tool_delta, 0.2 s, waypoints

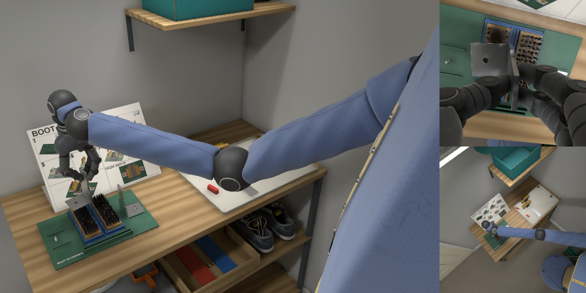R -429 709 997, 1 99 11, 72 -8 69, 0, tips 0 -11 176, 15 11 178, -15 11 177. Base. Camera 901, 0 52 86, 100 -1 0

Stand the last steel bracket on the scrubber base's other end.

R476421512501492515500t500531480i500474487m500475487 B500500500
